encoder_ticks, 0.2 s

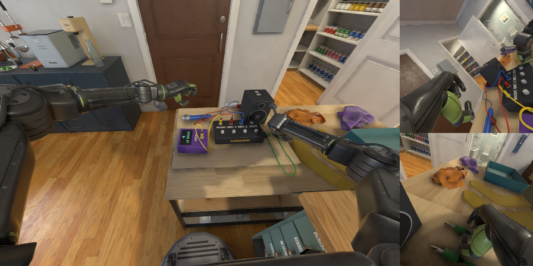R joints 65 52 -81 74 35 -78 132, 585 -481 24, 37 -1 -93, -4 -100 0, 15, tips 17 25 106, 17 68 108, 6 43 74, -10 40 66, -21 39 60. L joints 103 24 -121 69 31 19 71, 659 -12 239, 35 -51 -79, -37 69 -62, 14, tips 17 -27 106, 17 -68 108, 7 -44 74, -10 -40 66, -21 -39 60. Torso joints 406. Base. Camera 104 -8 577, 70 -6 -72, -8 -100 0
2791,2645,1124,2887,2449,1164,3551,15,17,25,106,17,68,108,6,43,74,-10,40,66,-21,39,60,3215,2316,675,2838,2401,2260,2852,14,17,-27,106,17,-68,108,7,-44,74,-10,-40,66,-21,-39,60,406,0,0,2048

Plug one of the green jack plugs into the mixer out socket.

2786,2620,1124,2845,2443,1183,3545,16,17,25,106,17,68,108,6,43,74,-10,40,65,-21,39,60,3216,2316,675,2840,2401,2259,2851,15,17,-26,106,17,-68,108,7,-44,74,-10,-40,65,-22,-39,59,406,0,0,2048
